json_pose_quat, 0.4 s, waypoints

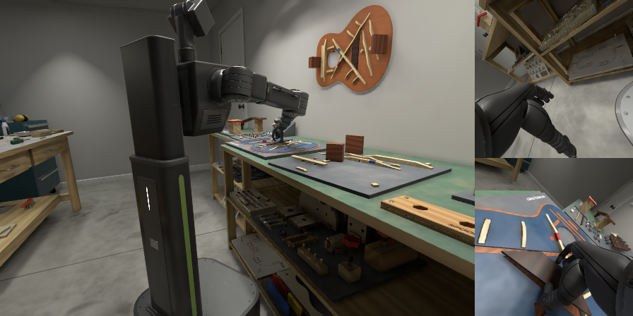R 647 -26 816, -1 0 -100, 46 89 -1, 25, tips 14 14 91, 14 65 92, 6 37 54, -8 35 48, -18 34 44. L 128 289 436, 6 5 -100, -98 -21 -7, 81, tips 13 10 103, 18 -89 104, 3 -90 105, -11 -90 102, -24 -88 86. Base. Camera -549 -702 1035, 76 62 -22, 63 -78 -5
{"right": {"position": [0.647, -0.026, 0.816], "rotation": [0.003, -0.238, -0.971, 0.003], "gripper": 0.025, "thumb": [0.014, 0.014, 0.091], "index": [0.014, 0.065, 0.092], "middle": [0.006, 0.037, 0.054], "ring": [-0.008, 0.035, 0.048], "little": [-0.018, 0.034, 0.044]}, "left": {"position": [0.128, 0.289, 0.436], "rotation": [0.036, -0.776, 0.629, -0.008], "gripper": 0.081, "thumb": [0.013, 0.010, 0.103], "index": [0.018, -0.089, 0.104], "middle": [0.003, -0.090, 0.105], "ring": [-0.011, -0.090, 0.102], "little": [-0.024, -0.088, 0.086]}, "base": [0.000, 0.000, 0.000]}

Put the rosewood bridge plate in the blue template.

{"right": {"position": [0.648, -0.027, 0.810], "rotation": [0.000, -0.239, -0.971, 0.003], "gripper": 0.009, "thumb": [0.014, 0.018, 0.090], "index": [0.014, 0.061, 0.091], "ring": [-0.008, 0.035, 0.049]}, "left": {"rotation": [0.037, -0.776, 0.629, -0.008]}}
